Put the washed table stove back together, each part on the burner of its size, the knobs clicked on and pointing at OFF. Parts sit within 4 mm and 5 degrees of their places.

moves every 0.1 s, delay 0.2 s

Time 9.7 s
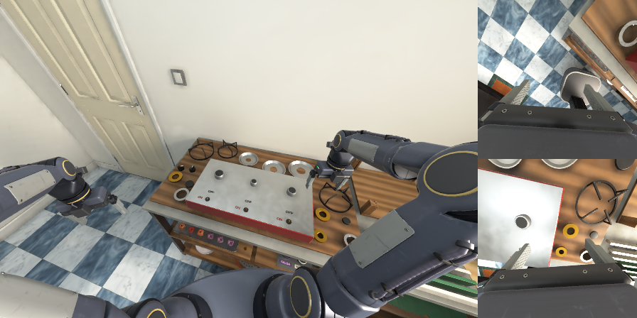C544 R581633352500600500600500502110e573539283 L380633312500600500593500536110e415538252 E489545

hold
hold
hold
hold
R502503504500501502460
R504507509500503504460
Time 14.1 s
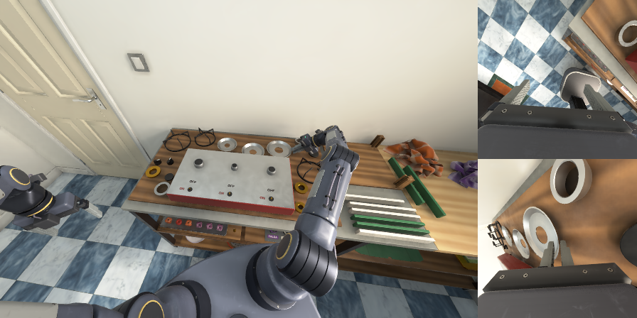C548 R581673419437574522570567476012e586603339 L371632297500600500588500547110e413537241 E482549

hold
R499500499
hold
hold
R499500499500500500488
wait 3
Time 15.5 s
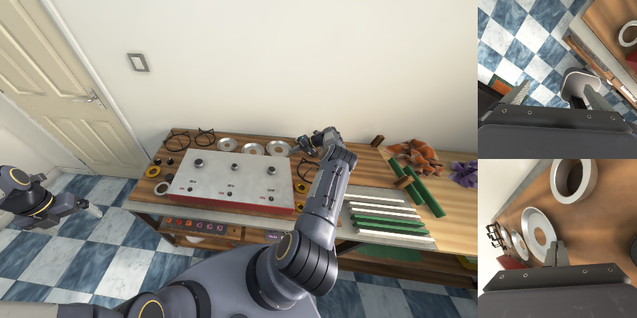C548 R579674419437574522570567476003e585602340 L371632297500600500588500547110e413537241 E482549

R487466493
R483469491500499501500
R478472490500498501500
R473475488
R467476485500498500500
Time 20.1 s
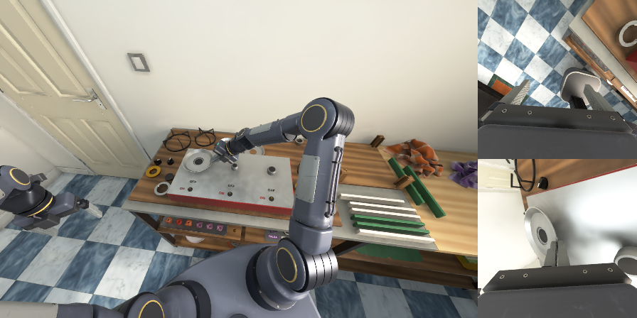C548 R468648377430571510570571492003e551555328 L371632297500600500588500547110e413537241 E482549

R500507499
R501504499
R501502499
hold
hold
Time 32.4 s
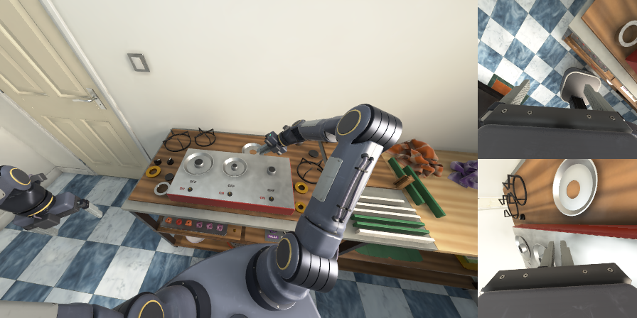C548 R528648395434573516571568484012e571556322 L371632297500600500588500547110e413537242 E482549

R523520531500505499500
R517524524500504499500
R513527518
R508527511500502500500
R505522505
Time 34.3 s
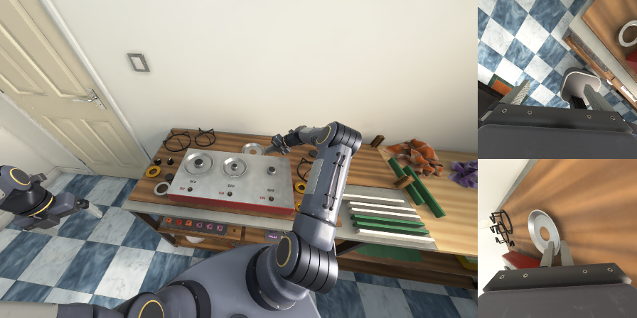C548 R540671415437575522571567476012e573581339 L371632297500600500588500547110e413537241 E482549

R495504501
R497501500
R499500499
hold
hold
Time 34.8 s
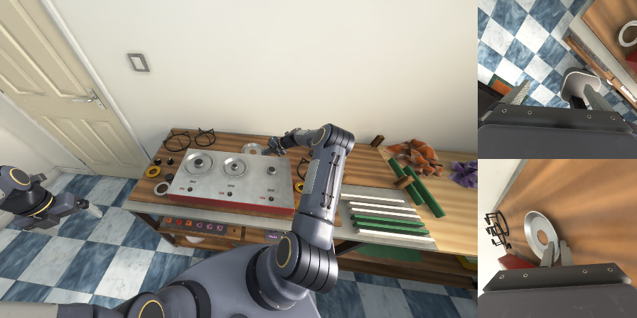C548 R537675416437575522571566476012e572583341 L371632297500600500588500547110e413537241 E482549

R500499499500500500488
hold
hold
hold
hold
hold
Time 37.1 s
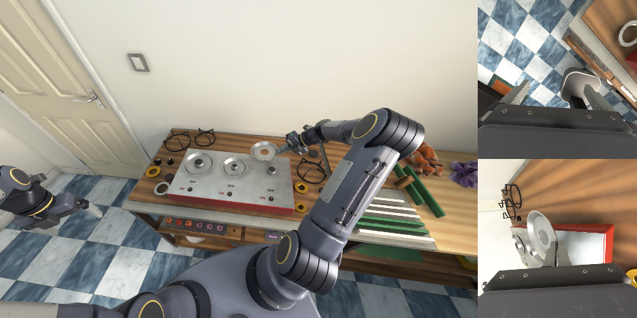C548 R550644386433573516571568484004e578555315 L371632297500600500588500547110e413537242 E482549

R516497461500495501500
R512500470500496501500
R508504482
R504505491
R502503497
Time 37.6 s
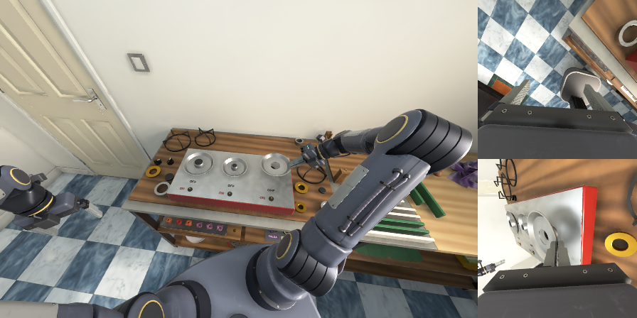C548 R559642365430571510571570491004e581549304 L371632297500600500588500547110e413537242 E482549

hold
R500499499
hold
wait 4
R495500502
R490502506501500501500
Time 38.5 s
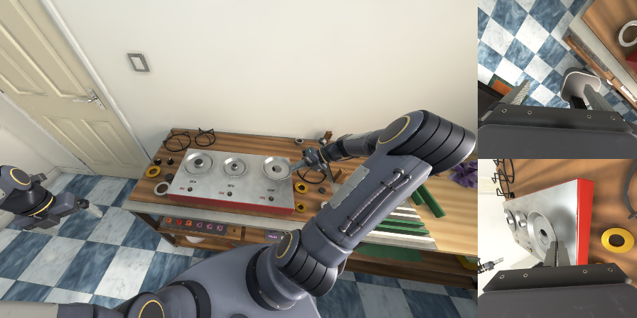C548 R560644363430571509571570491004e581549303 L371632297500600500588500547110e413537242 E482549

R487506507
R488508506501500501500
R492509504
R497509501
R500510499
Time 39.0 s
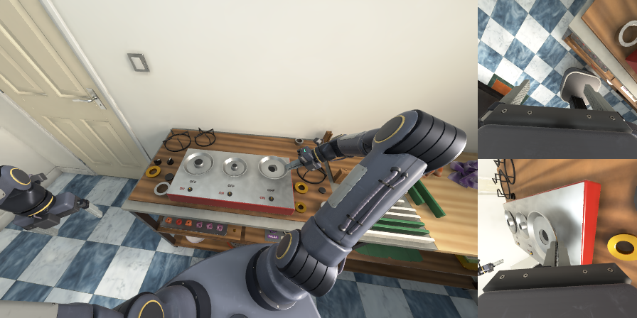C548 R556646366430570510570571492004e581550306 L371632297500600500588500547110e413537242 E482549

R501511498
R500511499
R500510499
R500508499
R499506499
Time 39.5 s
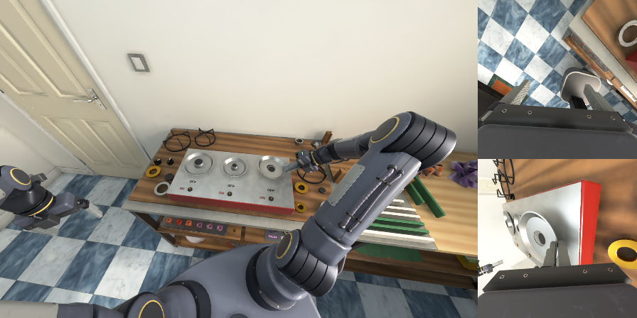C548 R555651366428569510569572492005e583554310 L371632297500600500588500547110e413537242 E482549

hold
hold
hold
R500496498
R500490498
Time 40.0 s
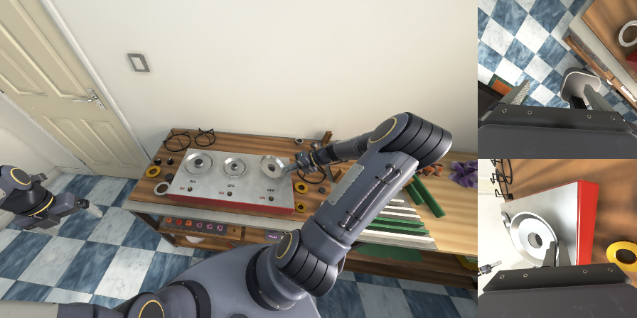C548 R555653366429569510569572492005e583554310 L371632297500600500588500547110e413537242 E482549

R499483499
R499481499
R500484499
R500490498
R500495499
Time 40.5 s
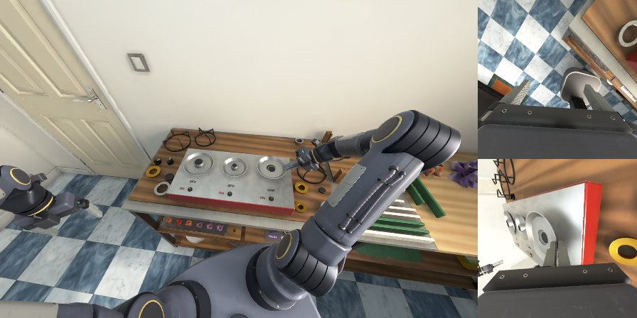C548 R555646366430570510570571492004e581550306 L371632297500600500588500547110e413537242 E482549

hold
hold
hold
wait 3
R503503496499499498500
R505508494497499496500
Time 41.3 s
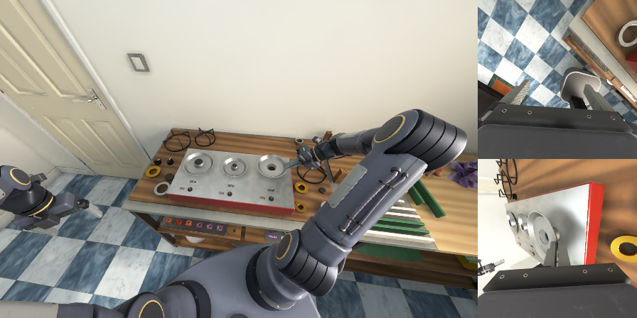C548 R555645366430570510570571492004e581550305 L371632297500600500588500547110e413537242 E482549

R504511496498500497500
R502511498
R501510499
R500508499
R500506499
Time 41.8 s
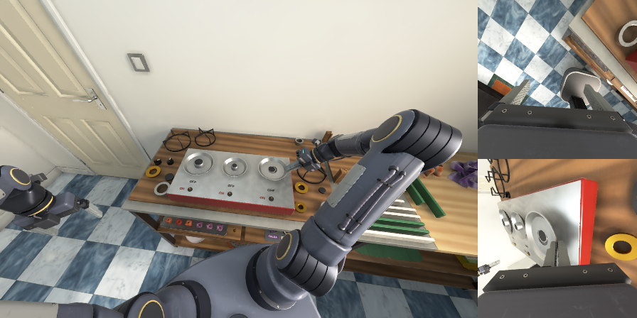C548 R556649365432573508572569491004e581551307 L371632297500600500588500547110e413537242 E482549

R499504499
hold
R500501499
hold
hold
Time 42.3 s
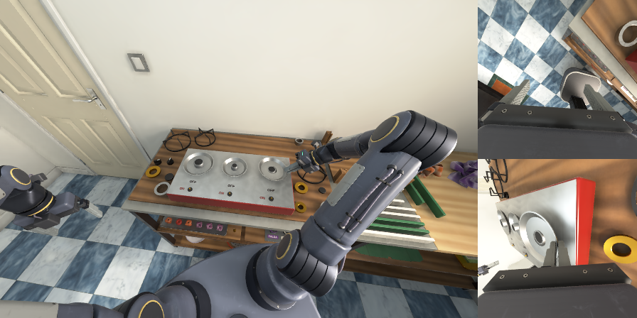C548 R556651365432573508572569491004e582552308 L371632297500600500588500547110e413537242 E482549

R500495499
R501487498
R501480499
R501478499
R501482499500500500500
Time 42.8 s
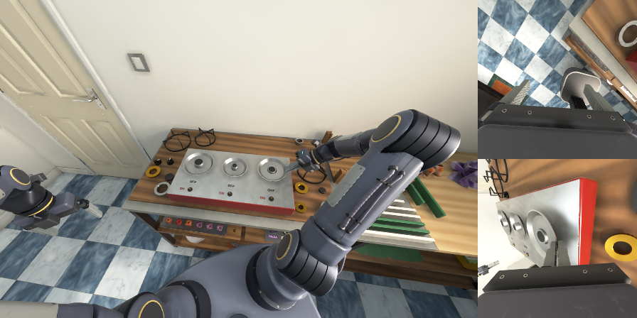C548 R556649365432573508573568491004e581551307 L371632297500600500588500547110e413537242 E482549

R500490499
hold
hold
R500499499
hold
hold
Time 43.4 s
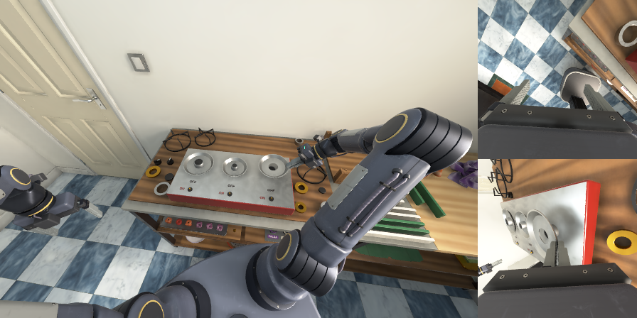C548 R557643365433574508573568491004e579548304 L371632297500600500588500547110e413537242 E482549

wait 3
R498505499498501501500
R496511500497501501500
R497513500
R499511499
R500510498
R500510499
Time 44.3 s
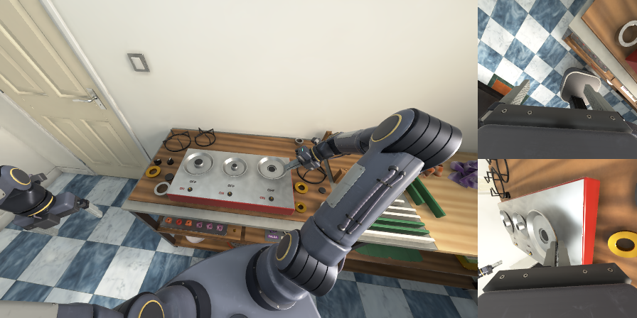C548 R555647365432573506572568488004e580550306 L371632297500600500588500547110e413537242 E482549

R500509499
R500507499
R500504499
R500502499
hold
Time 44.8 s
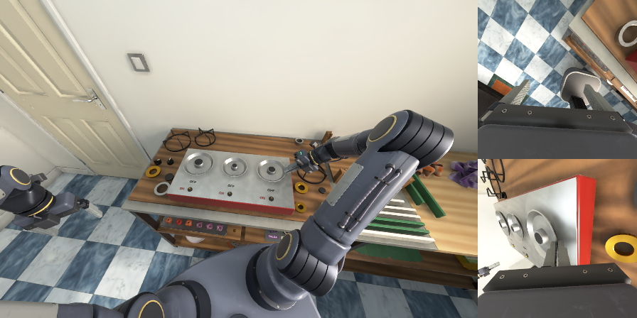C548 R555652365432573506572568488004e581552309 L371632297500600500588500547110e413537242 E482549

R500500499
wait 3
R500500499499500500510
R500500499499500500508
hold
hold
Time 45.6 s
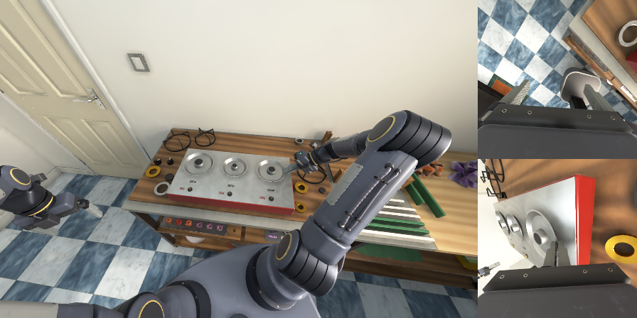C548 R555653365432573506572568488004e582553310 L371632297500600500588500547110e413537242 E482549

R500498499
R504493499
R509489497501500499500
R516491492500500495500
R521496484499500491500
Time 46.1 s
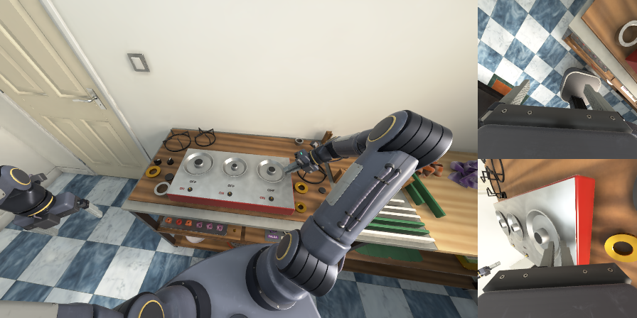C548 R557651365432573506572568488012e581552309 L371632297500600500588500547110e413537242 E482549

R527505477499499487500
R534511471499499484500
R539515468499499481500
R541516467499499481500
R541516467498499481500
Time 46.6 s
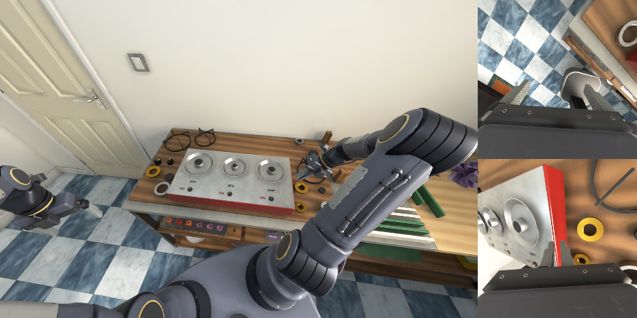C548 R571653354449586504585551487012e579547302 L371632297500600500588500547110e413537242 E482549

R541517466498500480500
R540516467499500480500
R539515468499500481500
R533512473499500484500
R525509479499500488500
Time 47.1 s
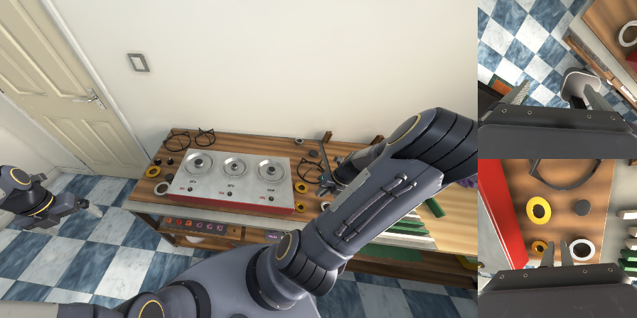C548 R593662337483599502598517487012e577543296 L371632297500600500588500547110e413537242 E482549

R517506486499500491500
R510503492499500495500
R504501496
hold
hold
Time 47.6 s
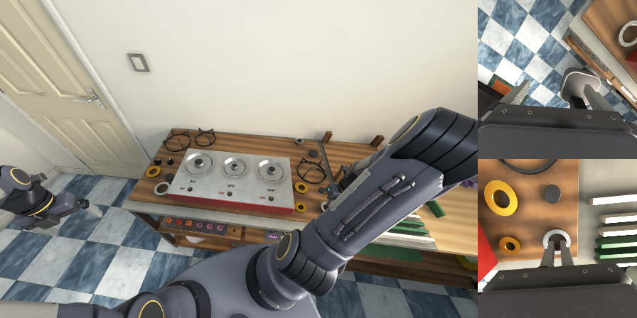C548 R603666329499600500599501487012e576542295 L371632297500600500588500547110e413537242 E482549

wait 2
R500500499500500500540
R500500499500500500540
R500499499500500500540
R500499499500500500540
R500499499500500500540
R500500499501500500540
R500500499501500500528
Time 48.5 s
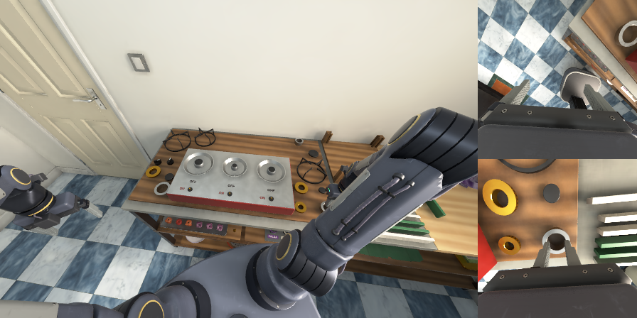C548 R603666329500600500599500487036e576542295 L371632297500600500588500547110e413537242 E482549

hold
hold
hold
R501499499
hold
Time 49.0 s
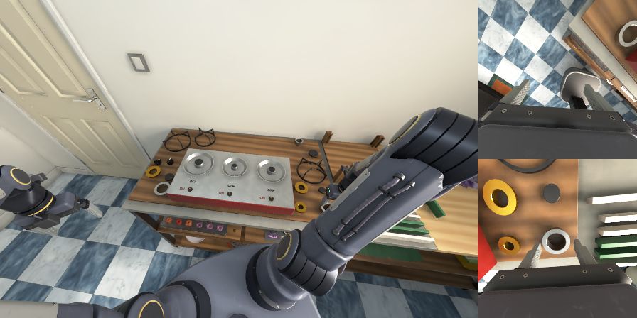C548 R603666329500600500599500487073e576542295 L371632297500600500588500547110e413537242 E482549

hold
hold
R498506498500499499500
R497513497
R497517497
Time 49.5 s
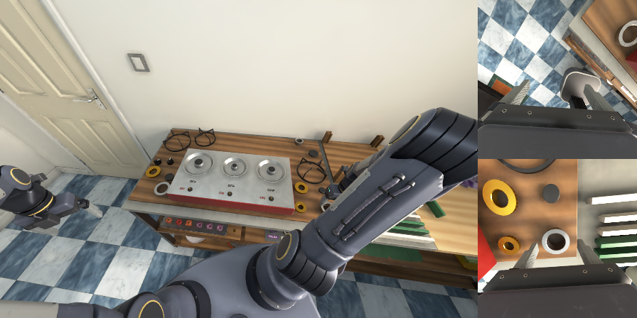C548 R603666329500600500599500487078e576542295 L371632297500600500588500547110e413537242 E482549

R499516498
R500512498
R500507499
R500503499
hold
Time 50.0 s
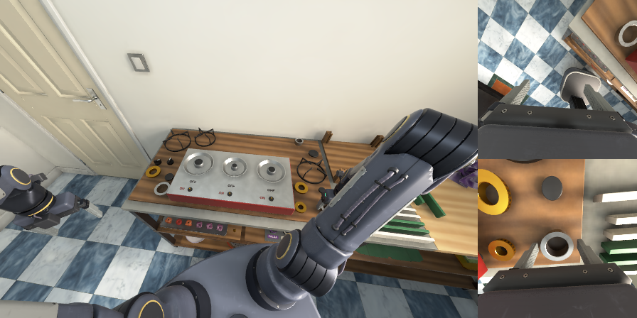C548 R602674328500600500599500488078e579546300 L371632297500600500588500547110e413537242 E482549

hold
R500499499500500500460
R500499499500500500460
R500499500500500500460
hold
R500500499
hold
R500500499500500500460
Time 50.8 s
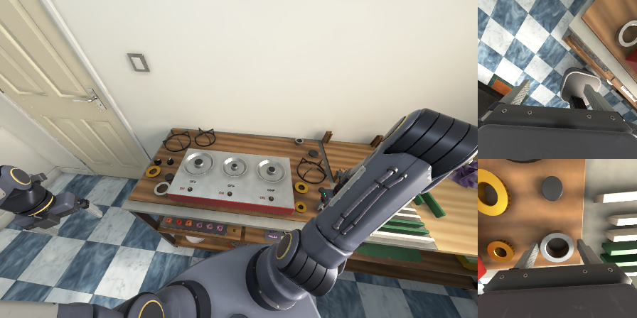C548 R602674328500600500599500488078e579546301 L371632297500600500588500547110e413537242 E482549

R500499499500500500490
R500498499500500500490
R499493500500500500490
R496486501
R488478507
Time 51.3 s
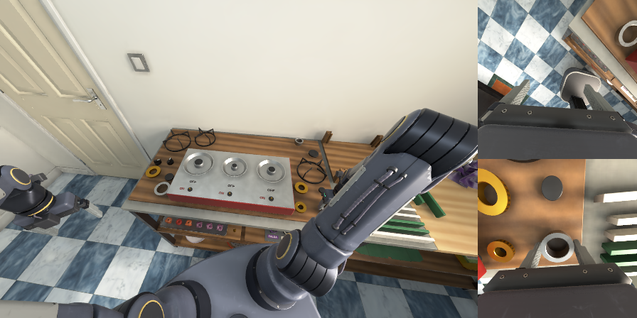C548 R602674328501600500599499488063e579546301 L371632297500600500588500547110e413537242 E482549

R478473513
R469471519
R464472522
R460472524
R459473526
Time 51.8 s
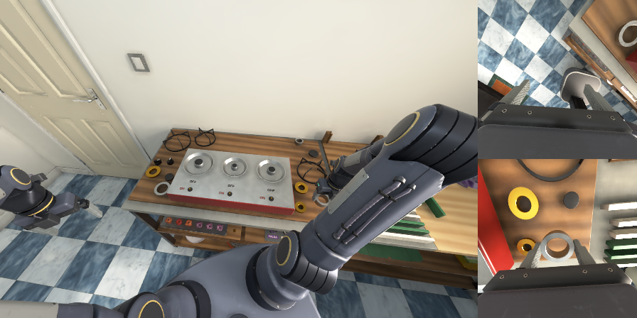C548 R591662335501600500599499488063e573540294 L371632297500600500588500547110e413537242 E482549

R458474527
R458475526
R459477525500501501500
R459478526
R458480526
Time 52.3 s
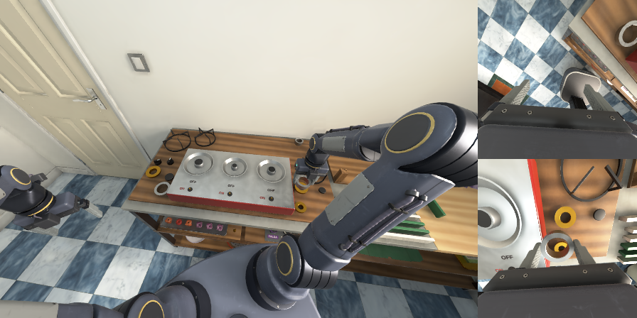C548 R567647351501600500599499487063e568538291 L371632297500600500588500547110e413537242 E482549

R457481526
R460486524
R465493522
R474502517
R481508512
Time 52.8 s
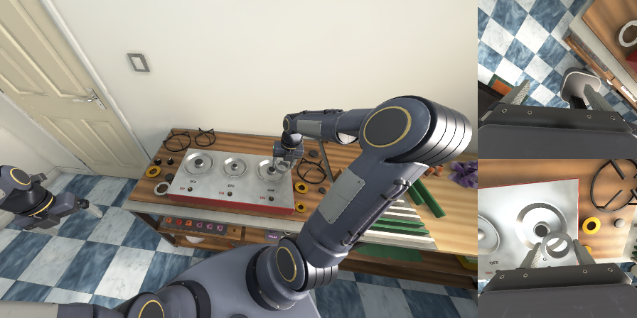C548 R547639363500600499599500487063e564539298 L371632297500600500588500547110e413537242 E482549

R490509505
R497507501
R501504499
hold
hold
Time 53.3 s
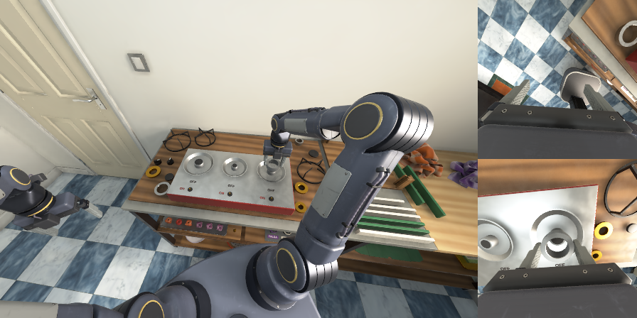C548 R540643368500600500599500487063e560541305 L371632297500600500588500547110e413537242 E482549

hold
R500499499
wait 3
R500505500
R500510500501501499500
R500512499
R500511499
R501510499
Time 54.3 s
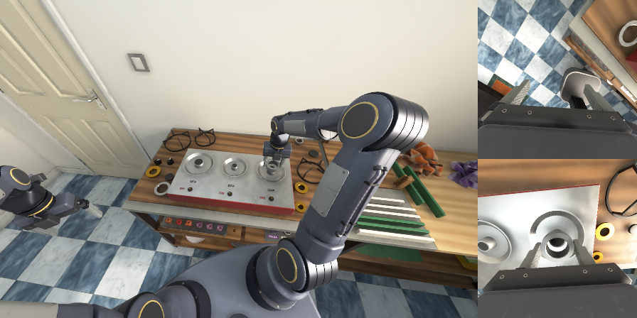C548 R540645368501600500599499487063e560541307 L371632297500600500588500547110e413537242 E482549

R501510499
R500509499
R500506499
R500503499
R500502499
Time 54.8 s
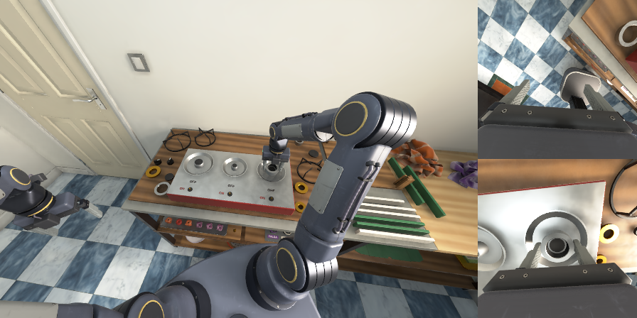C548 R540651368501600500599499486063e559543310 L371632297500600500588500547110e413537242 E482549

hold
hold
hold
hold
R500500499500500500513
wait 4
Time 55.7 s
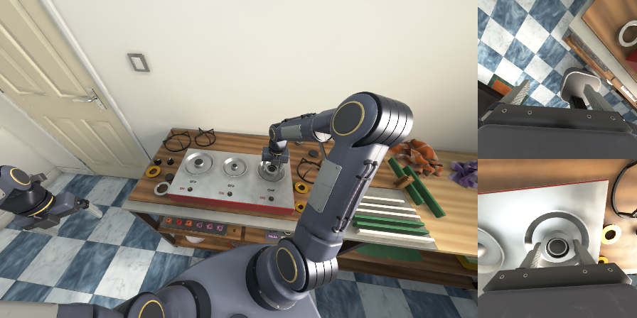C548 R540653368501600500599499486063e559543311 L371632297500600500588500547110e413537242 E482549

hold
R501495499
R501488499
R505482498
R512480496
R522482493
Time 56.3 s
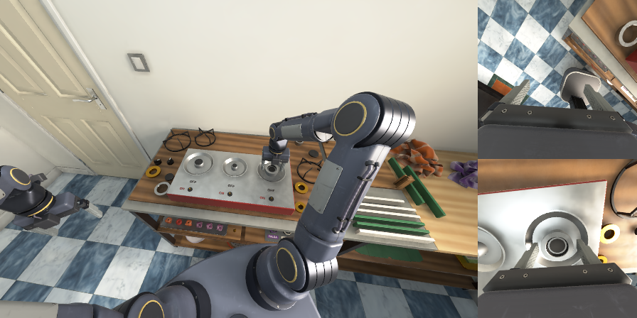C548 R540651368501600500599499486076e559543309 L371632297500600500588500547110e413537242 E482549

R532487491
R540495488
R545501487
R545506487
R540510487
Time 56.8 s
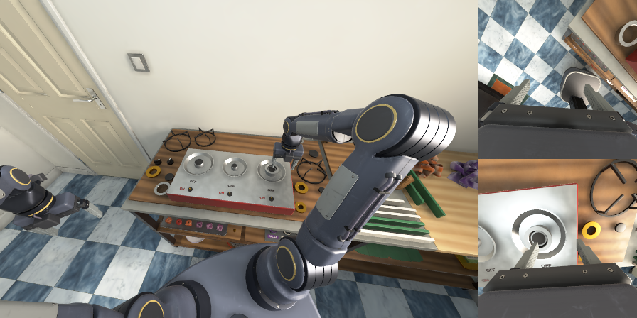C548 R553643364501600500599499486076e564540301 L371632297500600500588500547110e413537242 E482549

R535515489500500500500
R530520491
R526527492
R520531494
R514533495500500500500
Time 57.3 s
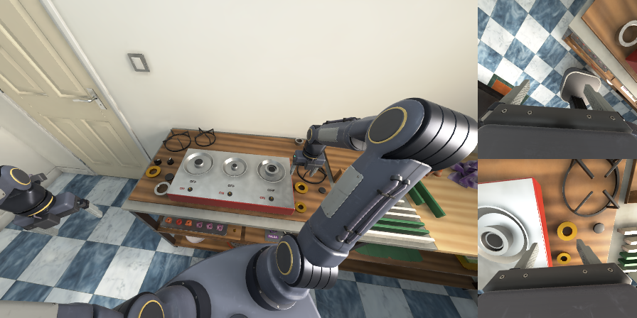C548 R573650358500600500599500486076e568540299 L371632297500600500588500547110e413537242 E482549

R508530497
R504524498
R501515498
R500507499
hold
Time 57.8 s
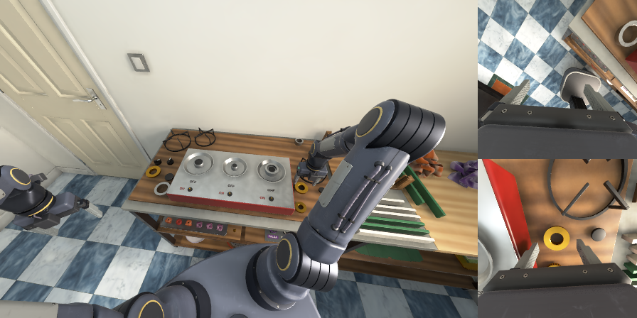C548 R580666356500600500599500486076e571546309 L371632297500600500588500547110e413537242 E482549

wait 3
R500499499
hold
hold
R499505499
R498511499500499501500
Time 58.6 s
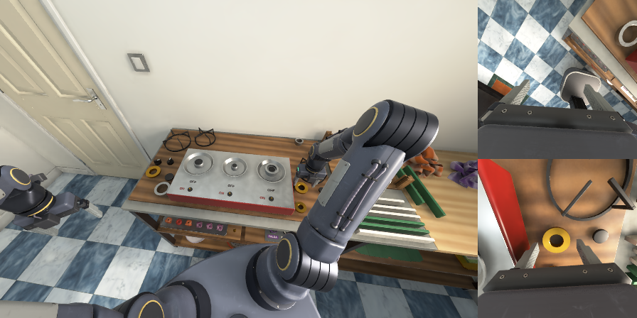C548 R580668356500600500599500486076e571547310 L371632297500600500588500547110e413537242 E482549

R498515499
R500515499
R500511499
R500506499
hold
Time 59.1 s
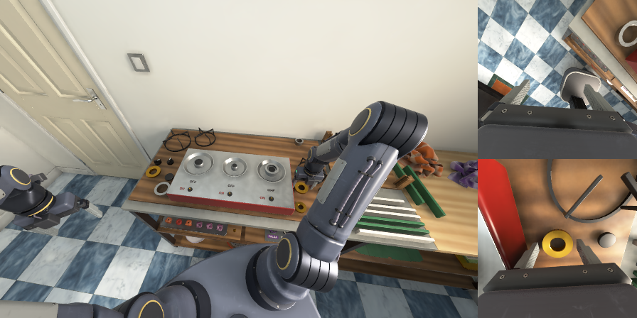C548 R580674356500600500599500487076e572550314 L371632297500600500588500547110e413537242 E482549

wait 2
R500499499500500500460
R500499499500500500460
R500499499500500500460
R500500499500500500460
R500500499500500500490
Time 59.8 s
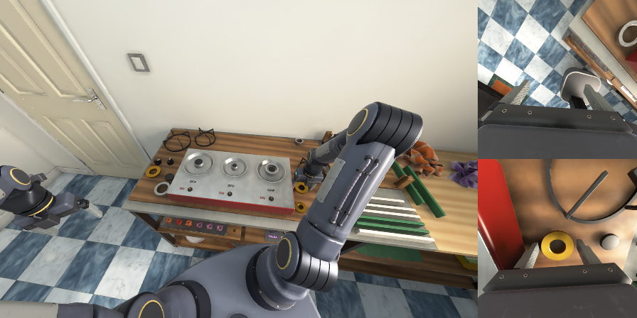C548 R579676356500600500599500487074e572551315 L371632297500600500588500547110e413537242 E482549

R500500499500500500490
R500496499500500500490
R500490499
R500479499
R500468499
R499460500
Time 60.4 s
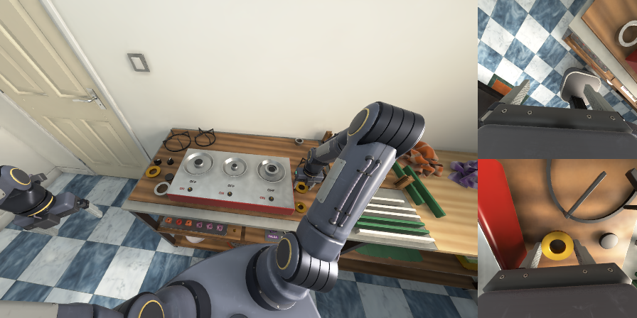C548 R579674356500600500599500487063e572550314 L371632297500600500588500547110e413537242 E482549

R497459501
R492462502
R485467504
R476472507
R468477509
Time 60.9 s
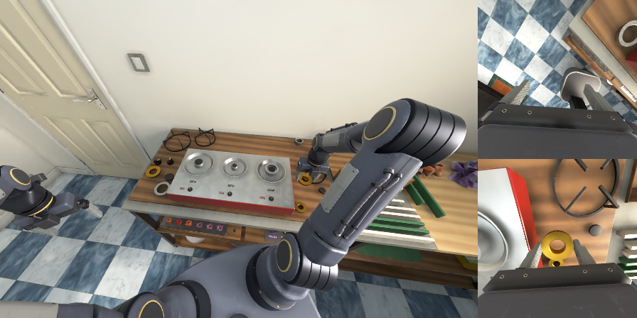C548 R578655357500600500599500487063e569542301 L371632297500600500588500547110e413537242 E482549

R461482511
R457485513
R455487513
R455488513
R460491511
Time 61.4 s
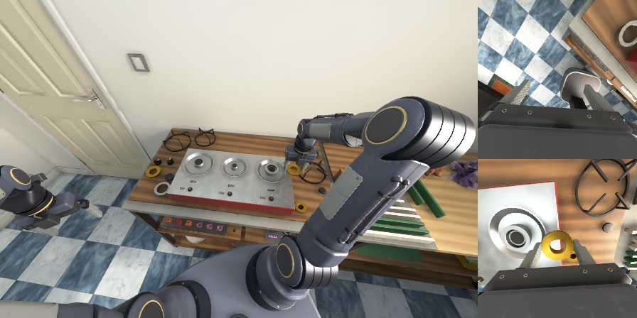C548 R560644362500600500599500487063e566540299 L371632297500600500588500547110e413537242 E482549

R469495509
R479500505
R489503502
R496503501
hold
